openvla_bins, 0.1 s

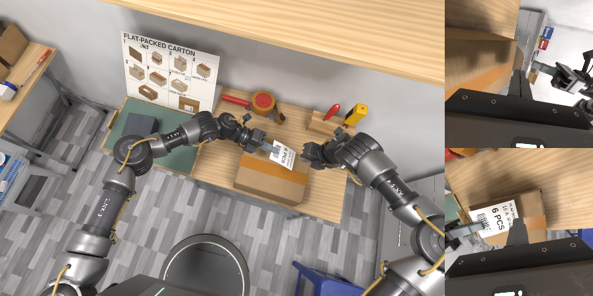R 293 39 878, -20 16 97, 92 36 13, 0. L 188 9 902, 87 40 28, 38 -19 -90, 0. Base. Camera 1046, 1 -33 -94

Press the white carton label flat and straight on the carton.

124 128 135 128 128 128 0 126 129 134 129 126 130 0 128 128 128
